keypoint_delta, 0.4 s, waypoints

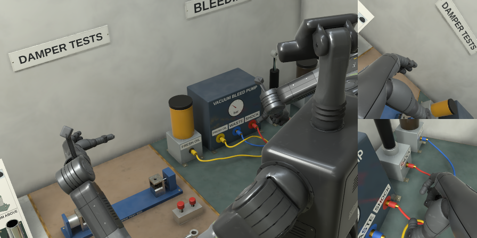R 249 1007 1501, -39 83 40, 84 15 52, 33, tips 15 14 109, 16 80 110, 6 44 74, -10 40 65, -22 40 57. L -298 737 1073, 49 17 86, 87 -21 -45, 96, tips 15 12 123, 21 -106 124, 4 -106 125, -13 -107 122, -28 -104 102. Base. Camera 1124, -5 54 84, 100 8 0

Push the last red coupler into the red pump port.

R519480469490491509498491514t500500500i500500500m500500500r500501501l500500502 L500500500 B500500500
